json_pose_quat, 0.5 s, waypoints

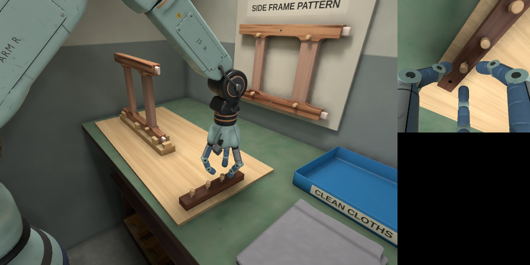R 459 -137 81, 0 0 -100, 5 100 0, 41, tips 0 -28 147, 25 14 146, -25 14 146. Base. Camera 24 -461 467, 64 62 -45, 69 -72 -1
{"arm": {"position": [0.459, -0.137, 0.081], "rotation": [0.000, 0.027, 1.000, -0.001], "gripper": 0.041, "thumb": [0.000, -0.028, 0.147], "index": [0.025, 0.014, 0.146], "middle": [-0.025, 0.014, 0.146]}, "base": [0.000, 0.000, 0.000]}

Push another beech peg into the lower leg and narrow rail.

{"arm": {"position": [0.460, -0.138, 0.062], "gripper": 0.009, "thumb": [0.000, -0.011, 0.146], "index": [0.012, 0.007, 0.147], "middle": [-0.011, 0.006, 0.147]}}
